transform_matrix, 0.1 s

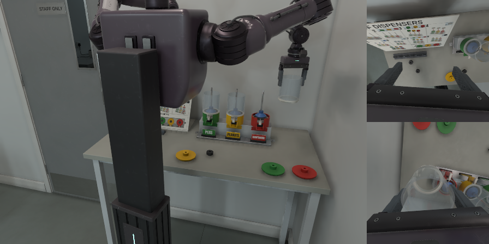R 578 -374 1191, 0 1 -100, -45 89 0, 91. L 559 246 1261, 0 0 -100, 0 -100 0, 110. Base. Camera -650 -433 1491, 82 41 -39, 44 -90 -2
right matrix: -0.891 -0.454 0.002 0.578 -0.454 0.891 0.006 -0.374 -0.005 0.004 -1.000 1.191; gripper: 0.091
left matrix: 1.000 -0.001 -0.001 0.559 -0.001 -1.000 -0.001 0.246 -0.001 0.001 -1.000 1.261; gripper: 0.110
base: 0.000 0.000 0.000

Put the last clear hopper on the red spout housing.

right matrix: -0.857 -0.515 0.001 0.589 -0.515 0.857 0.006 -0.339 -0.004 0.005 -1.000 1.230; gripper: 0.086
left matrix: 1.000 -0.001 -0.001 0.559 -0.001 -1.000 -0.003 0.246 -0.001 0.003 -1.000 1.261
